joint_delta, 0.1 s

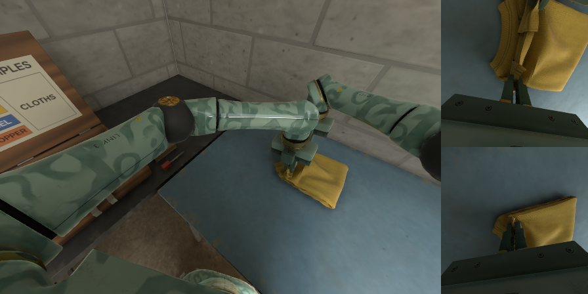R joints 96 17 -99 52 -126 108 27, 622 -196 866, -9 -16 -98, -43 -88 18, 4. L joints 91 -7 -91 65 111 -88 73, 502 -135 867, 0 -21 -98, -42 -89 19, 7. Torso joints 269. Base. Camera 171 19 1300, 63 16 -76, 24 -97 0

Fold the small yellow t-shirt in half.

R496489494487497500499497 L491504501501491510493501 B500500500
